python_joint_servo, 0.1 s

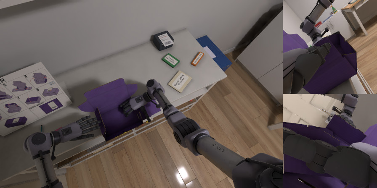R joints 26 1 51 66 -87 -98, 473 -78 819, -7 46 -88, 3 89 46, 62, tips 122 7 46, 24 84 127, 5 84 124, -14 81 121, -41 106 101. L joints 10 14 93 65 -94 -77, 446 200 897, 2 -24 -97, -8 97 -24, 30, tips 56 -104 74, 30 -143 97, 5 -155 100, -20 -145 97, -44 -122 85. Torso joints 651. Base. Camera 215 -26 1662, 38 -18 -91, -42 -91 0
right.servo_j([0.450, 0.019, 0.891, 1.144, -1.523, -1.713])
right.gripper.move(0.062)
right.move_thumb(0.122, 0.007, 0.046)
right.move_index(0.024, 0.084, 0.127)
right.move_middle(0.005, 0.084, 0.124)
right.move_ring(-0.014, 0.081, 0.121)
right.move_little(-0.041, 0.106, 0.101)
left.servo_j([0.174, 0.242, 1.617, 1.130, -1.634, -1.341])
left.gripper.move(0.030)
left.move_thumb(0.056, -0.104, 0.074)
left.move_index(0.030, -0.143, 0.097)
left.move_middle(0.005, -0.155, 0.100)
left.move_ring(-0.020, -0.145, 0.097)
left.move_little(-0.044, -0.122, 0.085)
torso.move(0.651)
base.move(0.000, 0.000, 0.000)

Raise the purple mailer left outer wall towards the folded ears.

right.servo_j([0.470, 0.017, 0.828, 1.136, -1.527, -1.714])
right.gripper.move(0.061)
right.move_middle(0.005, 0.082, 0.124)
right.move_ring(-0.014, 0.080, 0.122)
right.move_little(-0.041, 0.109, 0.098)
left.servo_j([0.178, 0.146, 1.613, 0.987, -1.664, -1.357])
left.move_middle(0.005, -0.156, 0.100)
